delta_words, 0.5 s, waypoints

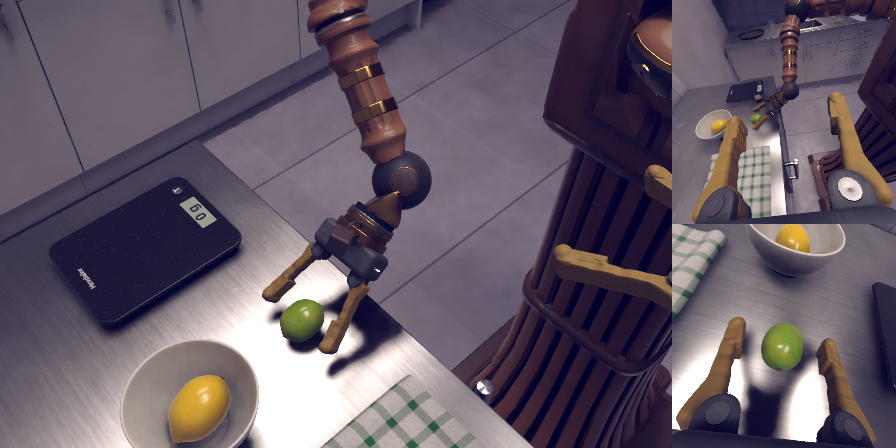R -49 736 480, -59 58 -56, -69 0 73, 90. L 225 436 374, -57 32 76, 77 -13 63, 100. Camera 764, -1 76 65, 100 1 0

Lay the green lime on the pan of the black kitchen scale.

R left 1 down 1 close 41 L up 1 tipaway 0
